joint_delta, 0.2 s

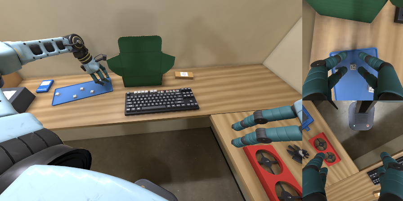R joints 118 51 -72 127 129 -108 -4, 284 -150 1255, 0 0 -100, 0 100 0, 112, tips 19 -66 131, 19 66 131, -19 66 131, -19 -66 131. L joints -37 106 21 80 -57 66 -151, 482 492 1041, 19 -25 -95, -79 -62 0, 22, tips 19 19 131, 19 -19 131, -19 -19 131, -19 19 131. Torso joints 779. Base. Camera 124 34 1475, 58 27 -77, 42 -91 0

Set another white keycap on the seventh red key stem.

R499500500499499500499500t500500500i500500500m500500500r500500500 L498500500501500496500499i500500500m500500500r500500500 B500500500
